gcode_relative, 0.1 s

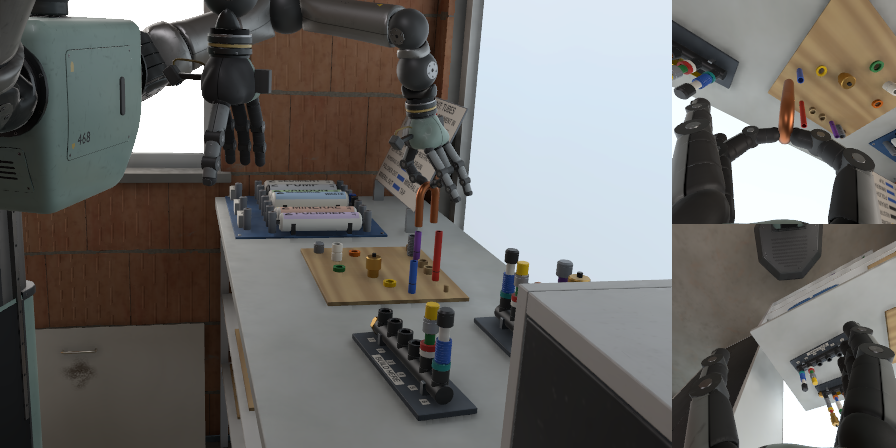R 361 -66 361, 0 0 -100, 0 100 0, 126, tips 0 -75 145, 23 74 147, 0 74 147, -23 74 147. L 605 434 242, 16 13 -98, -80 60 -5, 9, tips 0 15 129, 23 -87 142, 0 -12 131, -23 -77 145. Base. Camera 711 -1074 573, -18 95 -27, 98 20 4

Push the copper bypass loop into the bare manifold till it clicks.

T2 G91 G1 X0.0 Y-10.4 Z-1.6 A-0.4 B0.2 C-3.9 S0.0
